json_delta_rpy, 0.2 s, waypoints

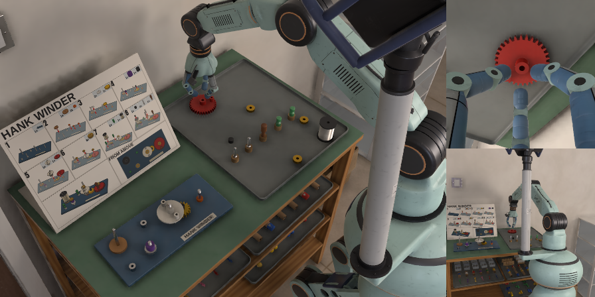R 600 101 71, -1 0 -100, 100 7 -1, 26, tips 0 -21 146, 18 11 147, -18 11 147. Base. Camera -310 821 1162, 49 -43 -76, -66 -75 0

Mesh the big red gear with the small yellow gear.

{"arm": {"position": {"x": 2.3, "y": -2.2, "z": -14.5}, "rotation": {"roll": -0.2, "pitch": -0.4, "yaw": -0.9}, "grip": 0.19, "thumb": {"thumb_x": 0.0, "thumb_y": -0.4, "thumb_z": 0.1}, "index": {"index_x": 0.5, "index_y": 0.1, "index_z": 0.1}, "middle": {"middle_x": 0.0, "middle_y": 0.1, "middle_z": 0.0}}}
